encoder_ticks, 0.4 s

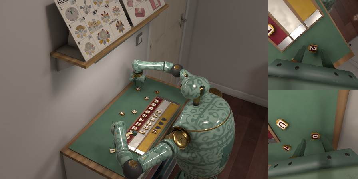R joints 116 17 -115 44 138 -104 135, 690 -246 58, 1 -14 -99, 98 20 -1, 51. L joints 139 82 -123 128 138 -108 123, 376 344 48, -12 -10 -99, -69 72 1, 51. Torso joints 208. Base. Camera -316 1269 1407, 45 -65 -61, -81 -59 3
3366,2239,744,2547,3617,862,3585,51,3632,2976,644,3505,3612,822,3447,51,208,0,0,2048

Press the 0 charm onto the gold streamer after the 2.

3328,2186,744,2405,3626,845,3591,51,3631,2976,644,3504,3613,822,3446,51,208,0,0,2048
